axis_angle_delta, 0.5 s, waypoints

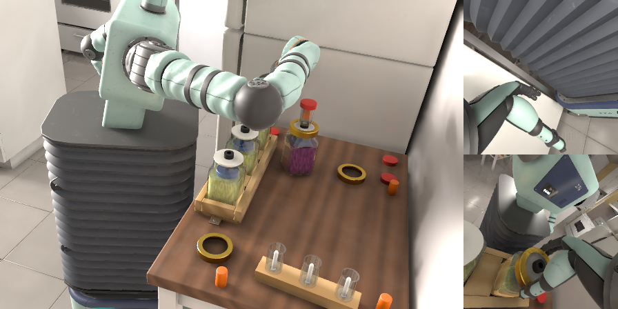R 352 -134 959, -1 -1 -100, -67 74 0, 70, tips 12 -2 105, 18 80 106, 3 81 105. L 53 285 513, 0 0 -100, -65 76 0, 81, tips 13 10 103, 18 -89 104, 3 -89 105. Base. Camera 183 -1212 1521, 9 83 -55, 100 -5 8

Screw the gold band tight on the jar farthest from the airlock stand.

right position: 0.0 0.0 -0.2; rotation: 0.03 -0.01 -1.00 18.2; gripper: 5.6; thumb: 0.3 1.1 0.1; index: -0.1 -1.0 0.1; middle: 0.0 -0.5 0.0
left position: 0.0 0.0 0.0; rotation: 0.96 -0.28 -0.03 0.2
base: 0.0 0.0 0.0
